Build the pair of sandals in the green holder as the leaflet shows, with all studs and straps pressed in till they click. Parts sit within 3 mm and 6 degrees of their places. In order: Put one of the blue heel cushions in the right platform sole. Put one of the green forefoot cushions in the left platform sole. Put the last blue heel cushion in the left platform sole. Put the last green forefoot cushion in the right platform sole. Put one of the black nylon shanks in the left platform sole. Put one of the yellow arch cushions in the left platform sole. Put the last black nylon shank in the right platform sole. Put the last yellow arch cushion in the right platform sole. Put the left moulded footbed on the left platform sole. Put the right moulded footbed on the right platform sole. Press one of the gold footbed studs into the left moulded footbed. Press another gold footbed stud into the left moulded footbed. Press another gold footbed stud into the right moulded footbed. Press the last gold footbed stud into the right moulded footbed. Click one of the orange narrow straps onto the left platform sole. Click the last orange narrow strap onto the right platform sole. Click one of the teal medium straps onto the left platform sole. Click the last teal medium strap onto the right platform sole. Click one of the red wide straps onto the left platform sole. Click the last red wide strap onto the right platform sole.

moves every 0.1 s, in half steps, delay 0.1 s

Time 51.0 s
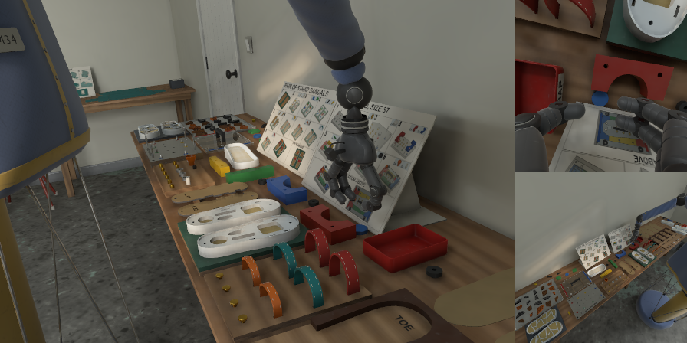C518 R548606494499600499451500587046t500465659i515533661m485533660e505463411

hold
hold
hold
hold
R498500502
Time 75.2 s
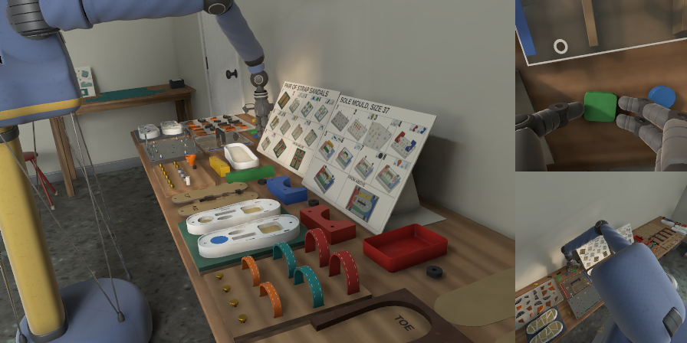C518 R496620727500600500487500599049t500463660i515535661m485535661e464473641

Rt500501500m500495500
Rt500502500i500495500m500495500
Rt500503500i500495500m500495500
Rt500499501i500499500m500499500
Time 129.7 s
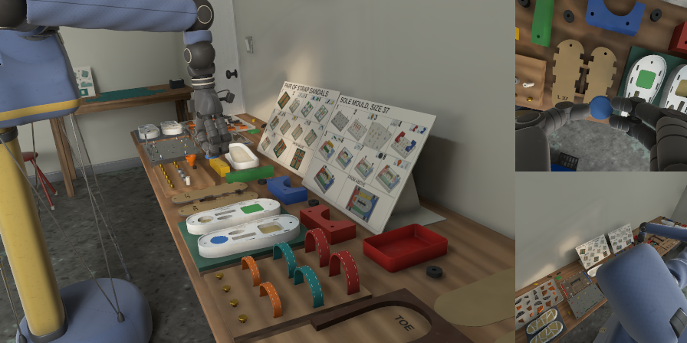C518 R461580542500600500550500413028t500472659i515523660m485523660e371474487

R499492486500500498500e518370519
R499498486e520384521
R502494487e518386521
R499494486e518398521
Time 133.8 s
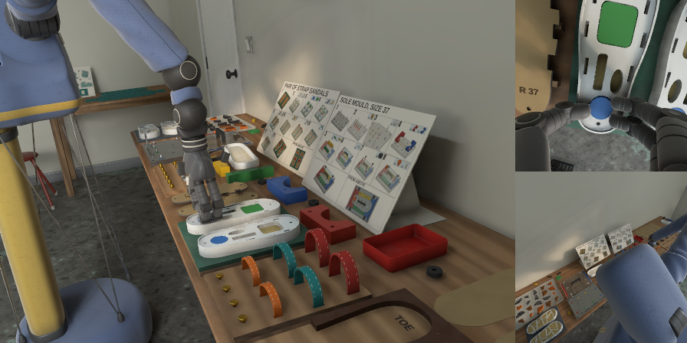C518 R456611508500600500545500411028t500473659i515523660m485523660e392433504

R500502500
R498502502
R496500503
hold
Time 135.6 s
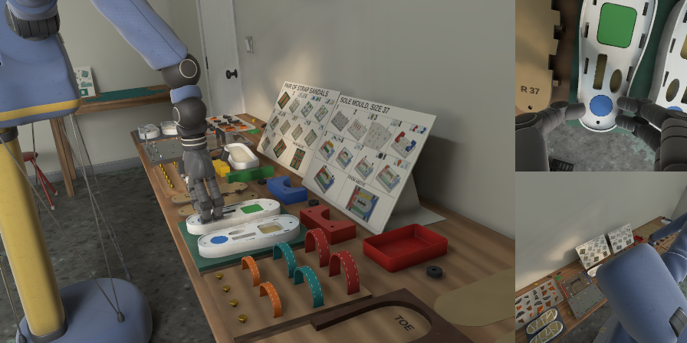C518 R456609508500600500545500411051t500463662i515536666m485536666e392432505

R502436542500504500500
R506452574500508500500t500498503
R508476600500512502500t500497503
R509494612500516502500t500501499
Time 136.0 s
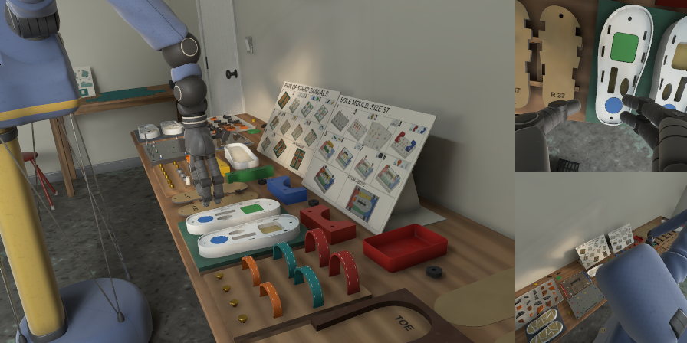C518 R458598523500600500539499408067t500454674i515544673m485544673e391425507

R511498614500516500500t500501499
R511498614500516500500
R509498614502516500500
R509498616502516500500
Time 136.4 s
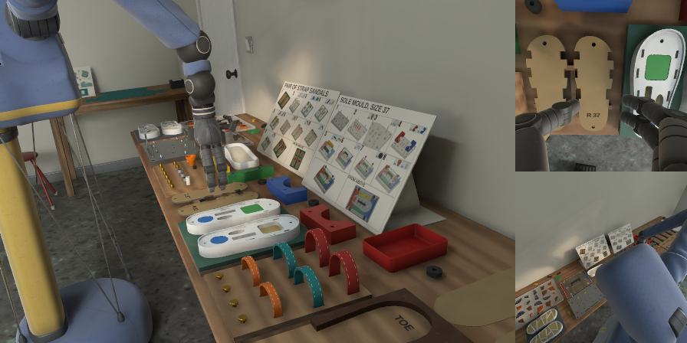C518 R460598543500600499529499404066t500455673i515543674m485543673e394431506

R509496616500516500500
R508498610500516500500
R509498606500514500500
R506498588500512500500
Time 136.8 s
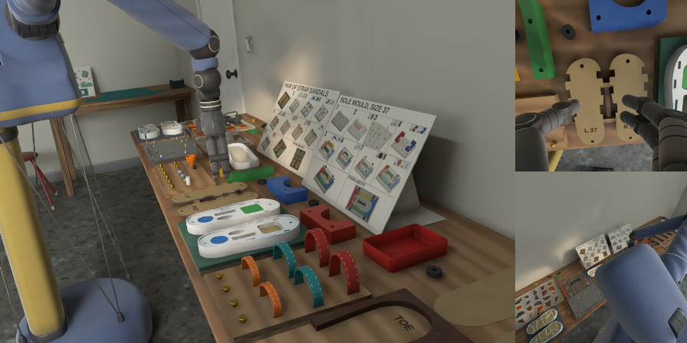C518 R462598567501600500518500402066t500455673i515543674m485543673e399447504

R505498568500510500500
R505498558500508500500
R502498555500506500500
R502498546500506500500
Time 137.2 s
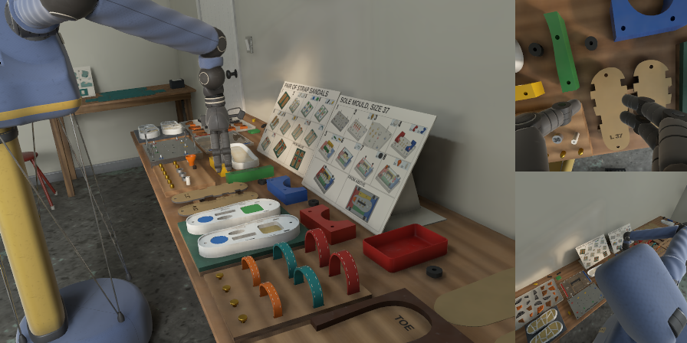C518 R464598582501600500510500401066t500455673i515543674m485543673e401473502

R503498536
R502498530498504500500e509576515
R499498527498504500500e513542514
R499498529e517522515
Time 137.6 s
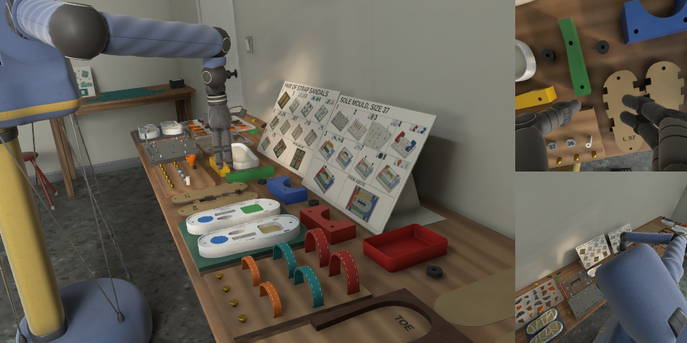C518 R464598589500600500507500400066t500455673i515543674m485543673e402493504

R501498526500502500500e519506515
R501498526500504500500e519500513
R501496526500504500500e519500513
R501496526500504500500e519498513
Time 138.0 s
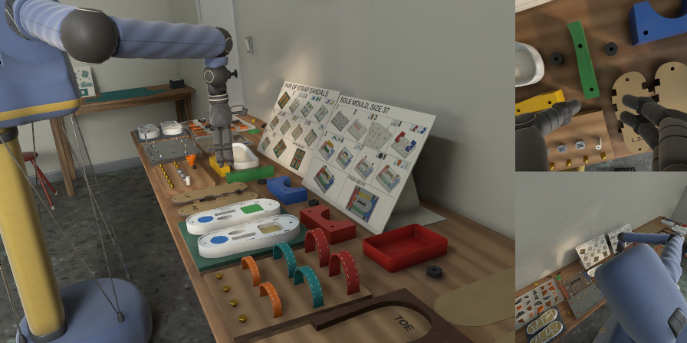C518 R465599595500600500505500400066t500455673i515543674m485543673e406496507

R501496526500504500500e519496513
R499496529500504500500e519496513
R500498531500504500500e521494514
R500498533500504500500e521500516
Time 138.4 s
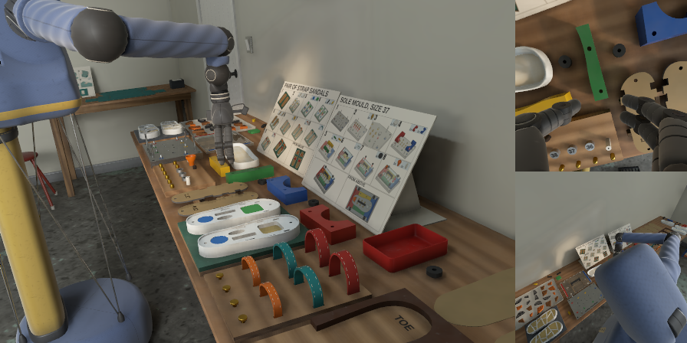C518 R465599600500600500502500400066t500455673i515543674m485543673e410496510

R502496532500504500500e521500516
R500496531500504500500e522500518
R502496530500504500500e519498515
R500496535500504500500e522500518
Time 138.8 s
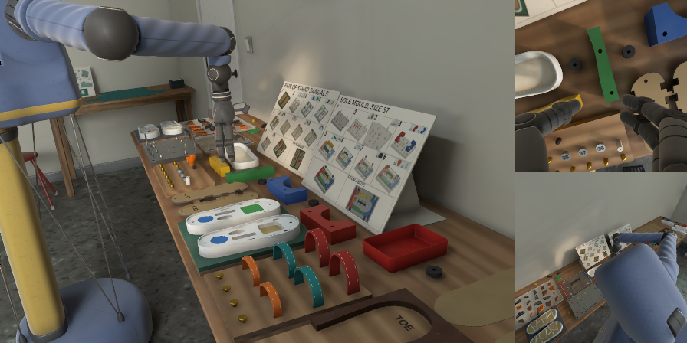C518 R466599607500600500499500400066t500455673i515543674m485543673e415496514

R502496544500506500500e529498525
R504496552500508500500e536494532
R505496558500508498500e539498537
R503496560500508498500e540502541
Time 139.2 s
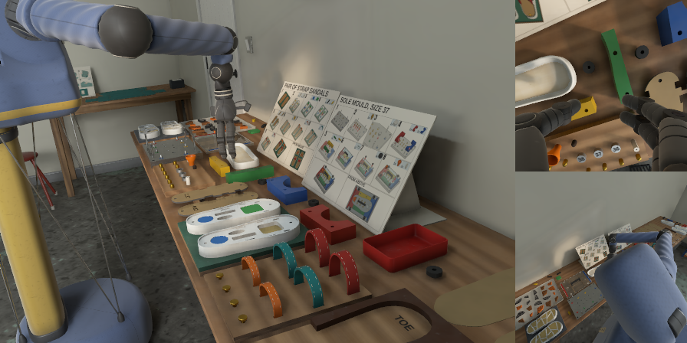C518 R467599616500600500494500400066t500455673i515543674m485543673e422496520

R504498577500510500500e548502550
R507498594500514500500e559502566
R508496606500516500500e566498579
R508496610500514500500e567486585
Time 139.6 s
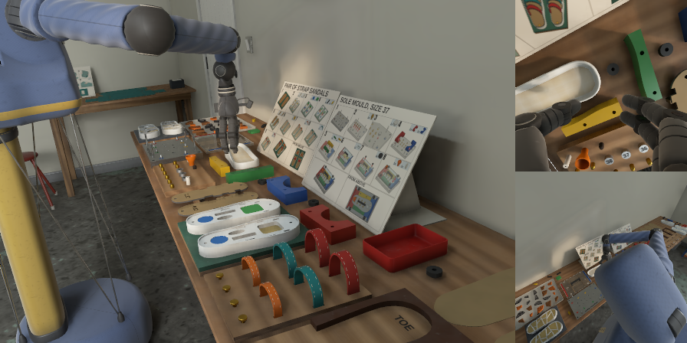C518 R469599634500600500485500401066t500455673i515543674m485543673e433496532

R509496612500514500500e568468593
R509496612500516500500e568456601
R509496614502516498500e562450604
R509496614502516498500e557446607
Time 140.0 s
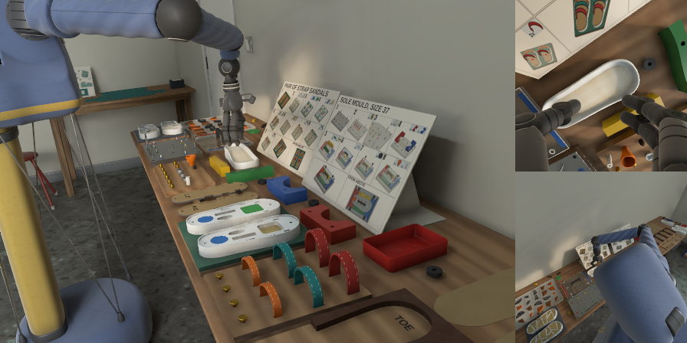C518 R471599657500600499474499404066t500455673i515543674m485543673e448490554

R507496615500516500500
R509496612500516500500e547442621
R509498612502516500500e540450617
R513492616502516498500e531478612
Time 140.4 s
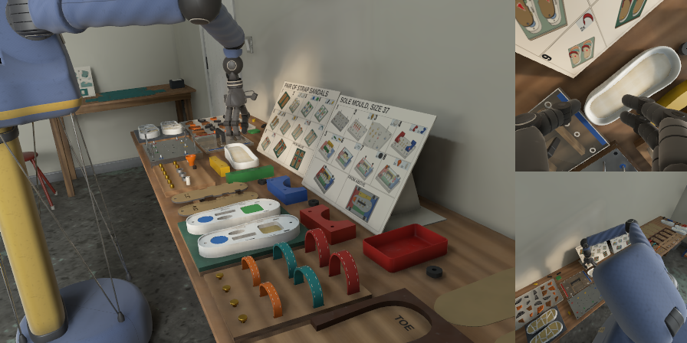C518 R473599681500600499463499407066t500455673i515543674m485543673e459480578

R507498617502516500500e524508607
R507496615502516500500e520500608
R509496614502516498500
R509498614500516498500
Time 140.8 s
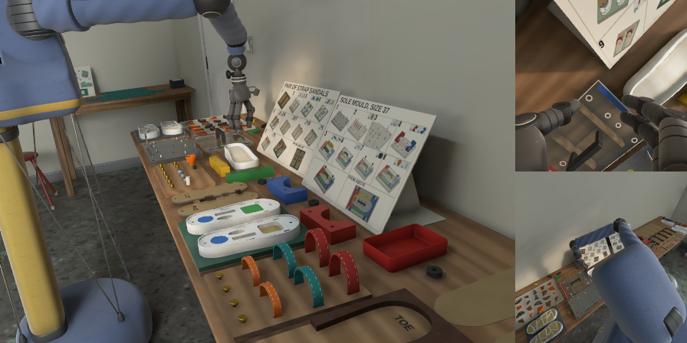C518 R475599706499600500452499413066t500455673i515543674m485543673e464476603

R509498614500516498500
R509496614502516498500e501486614
R507496615502516498500
R509494614502516498500
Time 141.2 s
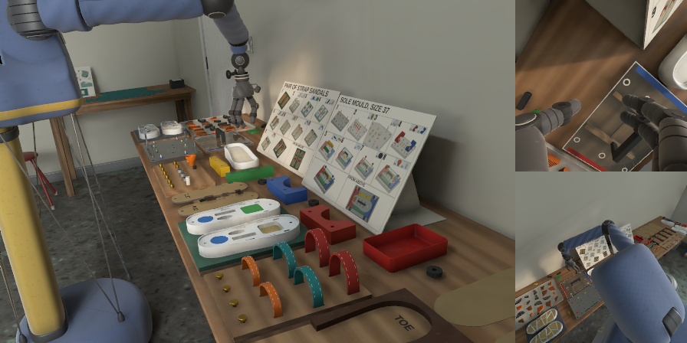C518 R478599730500600499441499419066t500455673i515543674m485543673e465476627

R509498612502516500500
R511498614502514498500
R509498612500516498500e471488627
R506498611500516498500e467488628
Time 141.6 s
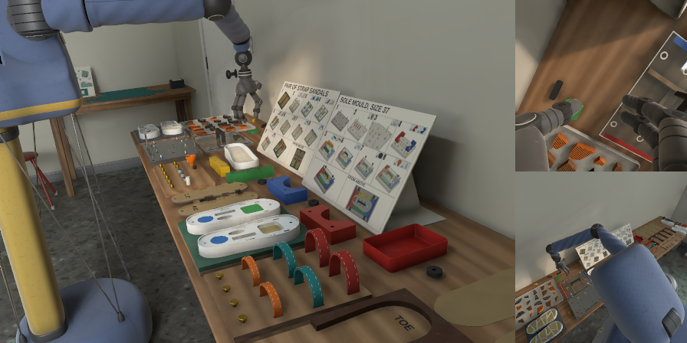C518 R480599755499600500432499426066t500455673i515543674m485543673e462478651

R508498600502512498500
R504508579502508498500
R503516548
R500522520
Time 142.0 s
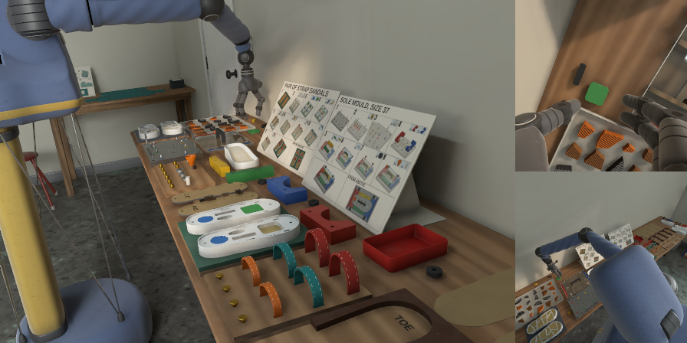C518 R482600774499600499426499432066t500455673i515543674m485543673e454477674

R498518500
R497506496
hold
hold
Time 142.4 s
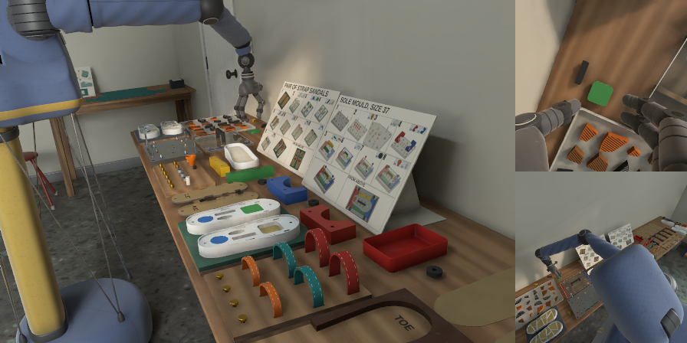C518 R482603775500600500426500432066t500455673i515543674m485543673e453480677

hold
hold
R498498500
R498500500500502500500
R498502500
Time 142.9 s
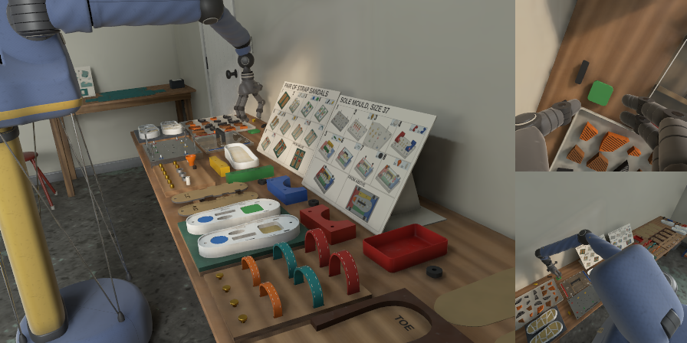C518 R482603775500600500426500432066t500455673i515543674m485543673e453480677

R500504500
R500506500
R498508500
R498508500
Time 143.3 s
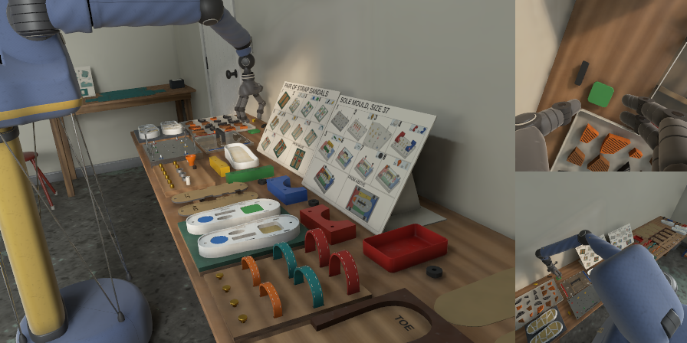C518 R482605775500600500426500433066t500455673i515543674m485543673e453481677

R498506500
R498506500
R498508500
R498510498
